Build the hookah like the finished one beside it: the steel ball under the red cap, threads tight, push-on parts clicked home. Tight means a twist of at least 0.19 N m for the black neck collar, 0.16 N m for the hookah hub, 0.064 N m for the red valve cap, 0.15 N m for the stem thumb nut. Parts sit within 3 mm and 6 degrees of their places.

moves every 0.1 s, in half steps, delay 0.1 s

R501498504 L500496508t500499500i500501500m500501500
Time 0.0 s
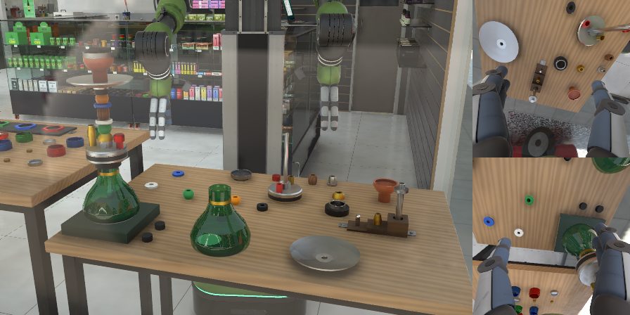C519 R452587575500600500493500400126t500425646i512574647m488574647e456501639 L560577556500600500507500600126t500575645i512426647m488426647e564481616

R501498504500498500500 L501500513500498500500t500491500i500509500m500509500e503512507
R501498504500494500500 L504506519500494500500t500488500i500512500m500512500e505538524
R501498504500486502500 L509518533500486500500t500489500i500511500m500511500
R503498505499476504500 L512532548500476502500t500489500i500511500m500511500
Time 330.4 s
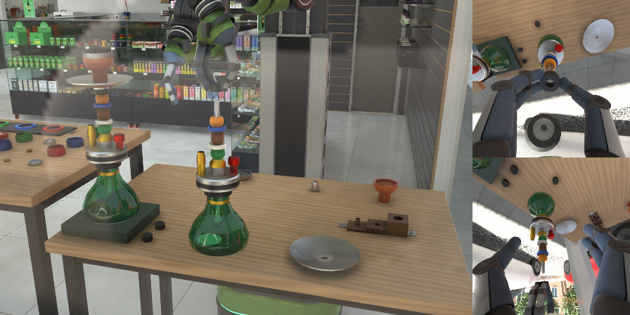C519 R477568555532584457584497555118t500432646i512567647m488567647e489543671 L492551520500600500581500441022t500520645i512481646m488480646e539499591

R539594431464528485500 L504540504
R537596429464528487500t500498500 L504540504
R537596429464528487500 L504542502
R535590433466526489500m500501500 L504540500
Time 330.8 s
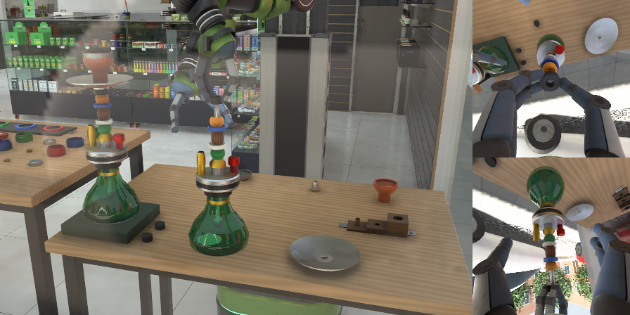C519 R482582544530573438591499542125t500428645i512571647m488570646e490543672 L492557521500600500580500441021t500520645i512481646m488480646e540500592

R533576441472522490500 L502530500
R527556456478516494500 L502516500
R520534470
R514522482 L504500500
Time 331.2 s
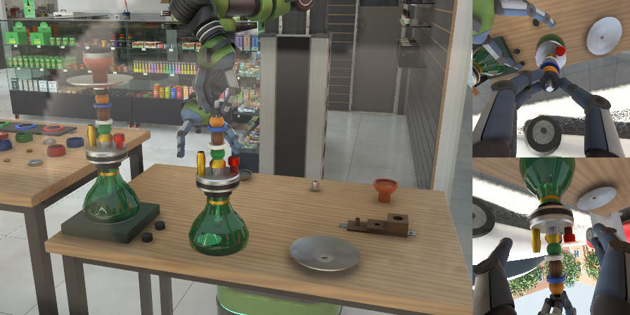C519 R486593535525562426595500532126t500428645i512571647m488571646e490542667 L492562520500600500581500441021t500519645i512481646m488480646e539499591

R508512486498502500500
R506510488
R506510488
R506510488
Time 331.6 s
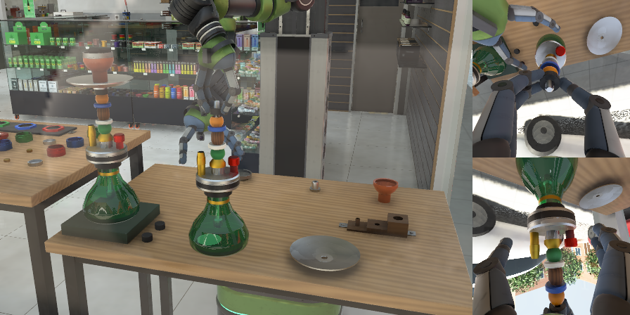C519 R487596532525562425595500532126t500428645i512571647m488571646e490542664 L492562520500600500581500441021t500519645i512481646m488480646e539499591

R506508488
R506508488
R506508488
R506510488
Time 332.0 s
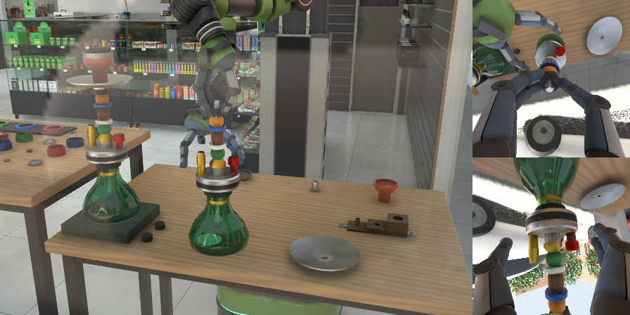C519 R488597530525562425595500532126t500428645i512571647m488571646e490541662 L492562520500600500581500441021t500519645i512481646m488480646e539499591

R506508488
R506510488
R508510488
R508510488
